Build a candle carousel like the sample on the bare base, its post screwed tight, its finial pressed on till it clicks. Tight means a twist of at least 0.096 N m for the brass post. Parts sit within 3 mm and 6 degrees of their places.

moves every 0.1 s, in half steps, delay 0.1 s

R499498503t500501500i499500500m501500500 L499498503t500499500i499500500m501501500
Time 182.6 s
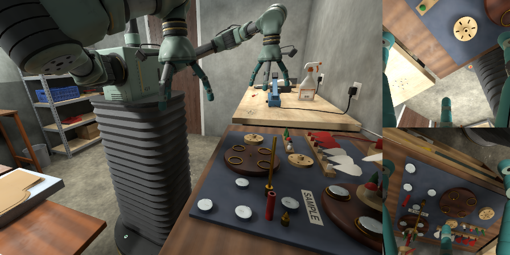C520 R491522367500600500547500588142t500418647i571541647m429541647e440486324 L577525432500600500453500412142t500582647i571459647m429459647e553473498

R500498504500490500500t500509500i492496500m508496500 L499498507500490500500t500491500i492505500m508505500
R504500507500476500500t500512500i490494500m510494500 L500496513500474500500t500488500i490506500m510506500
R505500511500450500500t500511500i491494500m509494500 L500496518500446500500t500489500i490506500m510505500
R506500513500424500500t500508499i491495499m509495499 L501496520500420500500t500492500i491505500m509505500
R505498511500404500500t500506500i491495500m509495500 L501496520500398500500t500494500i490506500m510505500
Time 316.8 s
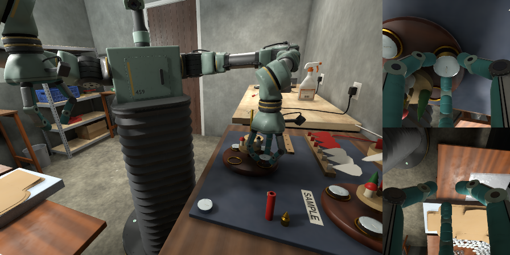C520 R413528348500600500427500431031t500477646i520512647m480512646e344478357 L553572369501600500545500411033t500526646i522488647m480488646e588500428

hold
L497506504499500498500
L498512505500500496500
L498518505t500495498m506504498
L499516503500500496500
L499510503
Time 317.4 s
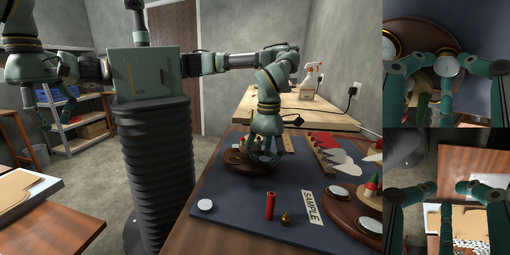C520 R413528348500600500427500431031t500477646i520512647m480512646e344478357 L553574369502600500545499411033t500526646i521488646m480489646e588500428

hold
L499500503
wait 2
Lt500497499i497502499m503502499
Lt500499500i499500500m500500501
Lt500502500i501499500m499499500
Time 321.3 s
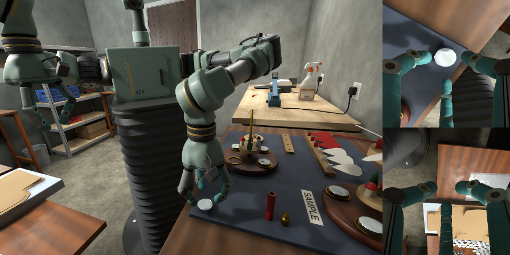C520 R413528348500600500427500431031t500477646i520512647m480512646e344478357 L502574333500600500420500440048t500532646i528484647m472484647e550497382

L502540504
L502526504
hold
hold
Lt500496500i496502500m505503500
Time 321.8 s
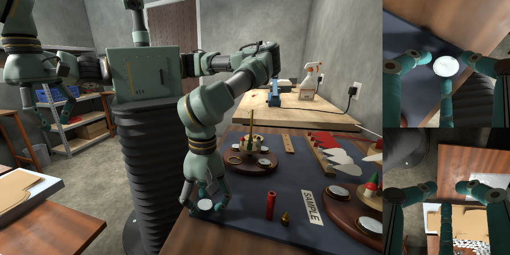C520 R413528348500600500427500431031t500477646i520512647m480512646e344478357 L502581333500600500420500440048t500532646i528484647m472484647e549502382

L501498502t500495500i495503500
Lm505503500
Lt500495500i495503500m506503499
Lt500495500i495503499m505503499
Lt500495500i495503500m505503500
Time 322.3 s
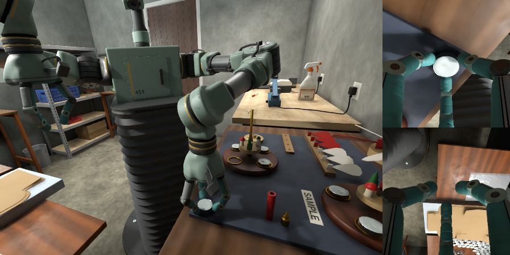C520 R413528348500600500427500431031t500477646i520512647m480512646e344478357 L502581333500600500420500440036t500526647i522487647m478487647e549502382

Lt500498499i496502498m504502498
Lt500495497i492505496m508505496
hold
Lt500495498i493504497m507504497
hold
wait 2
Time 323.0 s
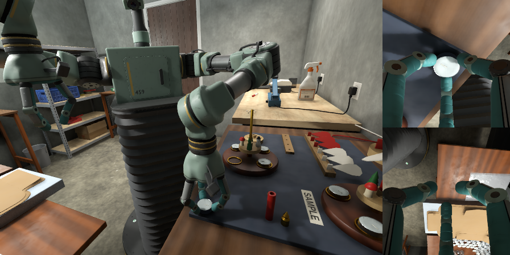C520 R413528348500600500427500431031t500477646i520512647m480512646e344478357 L502581333500600500420500440033t500526646i521488646m479488646e549502382

hold
L502498504
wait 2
L504482509
L511466517499502498500
L527454542499504498500
L547454573500506500500
L568460603500510500500
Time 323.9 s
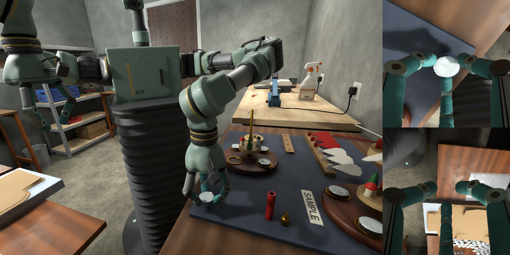C520 R413528348500600500427500431031t500477646i520512647m480512646e344478357 L505576336501600499419500441033t500526646i521488646m479488646e552499384

L579470621501516502500
L584478630500518500500
L585486632502518499500
L580490628502516499500
L572494616502514499500
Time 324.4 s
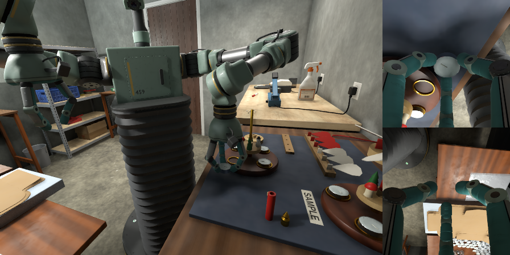C520 R413528348500600500427500431031t500477646i520512647m480512646e344478357 L521571361500600499413500450033t500526646i521488646m479488646e572493402

L559500594
L541506567503506501500
L523506538
hold
L503500505500500500500
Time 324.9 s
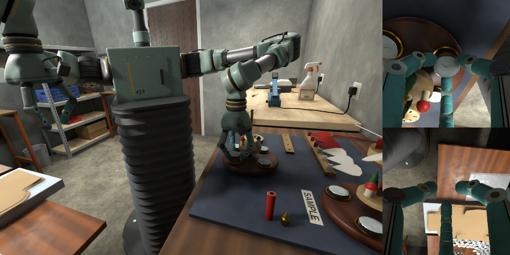C520 R413528348500600500427500431031t500477646i520512647m480512646e344478357 L531572376500600500411500455033t500526646i521488646m479488646e583492419

hold
hold
hold
L499504503499500503500
L501512502496500506500
L500516500
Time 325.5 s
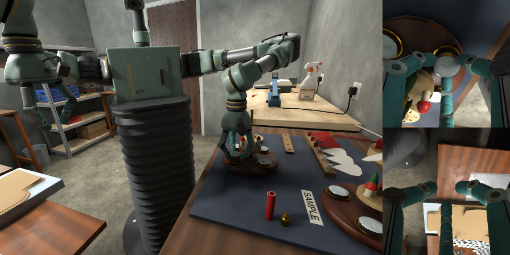C520 R413528348500600500427500431031t500477646i520512647m480512646e344478357 L531573377499600500411499455033t500526646i521488646m479488646e584493419

L501516502498500505500
L498510501
hold
hold
L499498503
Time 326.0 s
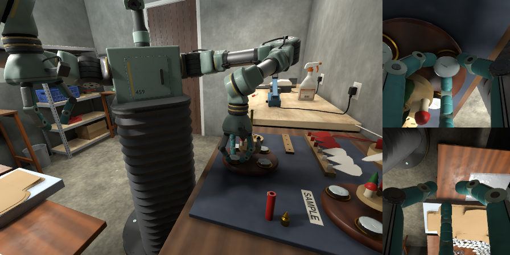C520 R413528348500600500427500431031t500477646i520512647m480512646e344478357 L531575376496600499411496455033t500526646i521488646m479488646e585496421

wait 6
Lt500497499i497502499m503502499
Lt500501500i499500500m500501500
Lt500502500i501499500m499499500
Lt500503500i502499500m498499500
Lt500504500i504498500m497498500
